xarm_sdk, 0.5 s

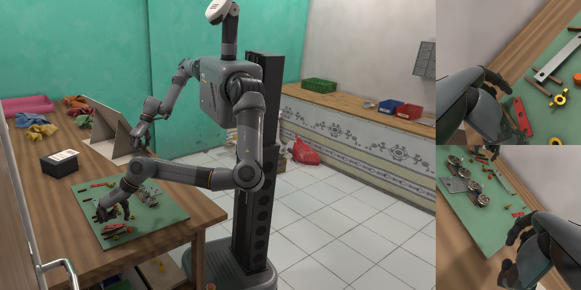R 383 -215 877, 0 0 -100, 81 59 0, 11, tips 17 27 108, 26 65 109, 6 44 75, -13 40 67. L 552 217 826, 0 0 -100, -100 3 0, 43, tips 17 -6 124, 27 -87 125, 6 -44 75, -13 -40 66. Base. Camera 569 1180 1511, -35 -85 -40, -93 37 3
right.set_servo_cartesian([382.6, -215.0, 876.7, 179.9, -0.2, 126.1])
right.set_gripper_position(99)
right.move_thumb(17.4, 27.0, 107.8)
right.move_index(25.6, 65.1, 108.5)
right.move_middle(5.6, 44.3, 75.0)
right.move_ring(-13.1, 39.9, 66.9)
left.set_servo_cartesian([552.2, 216.8, 825.8, -179.8, 0.0, -91.6])
left.set_gripper_position(385)
left.move_thumb(16.9, -5.5, 123.6)
left.move_index(27.2, -87.0, 124.9)
left.move_middle(5.6, -44.0, 74.7)
left.move_ring(-13.1, -40.0, 66.4)
base.move(0.0, 0.0, 0.0)

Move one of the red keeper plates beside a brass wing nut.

right.set_servo_cartesian([382.7, -214.9, 876.7, 179.9, -0.2, 126.1])
right.set_gripper_position(101)
right.move_thumb(17.2, 26.4, 108.0)
right.move_index(25.6, 65.2, 108.5)
right.move_middle(5.6, 44.4, 75.0)
right.move_ring(-13.2, 39.8, 66.9)
left.set_servo_cartesian([551.5, 216.8, 813.4, -179.9, 0.0, -91.8])
left.set_gripper_position(389)
left.move_thumb(16.9, -5.3, 123.5)
left.move_index(27.5, -87.5, 124.9)
left.move_middle(5.6, -44.1, 74.4)
left.move_ring(-13.1, -40.0, 66.5)
